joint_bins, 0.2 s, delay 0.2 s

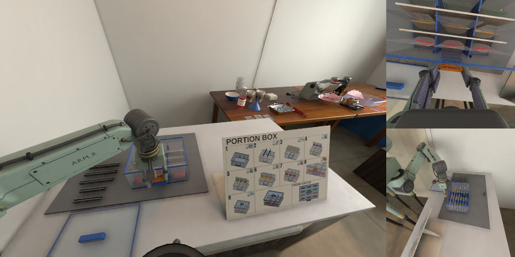R joints -73 109 72 135 -115 -89 -61, 544 5 104, 2 0 -100, -6 -100 -1, 49. Torso joints 618. Base. Camera 238 -29 542, 75 -27 -60, -34 -94 0

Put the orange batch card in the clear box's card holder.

128 127 130 129 130 129 127 83 128 128 128 128
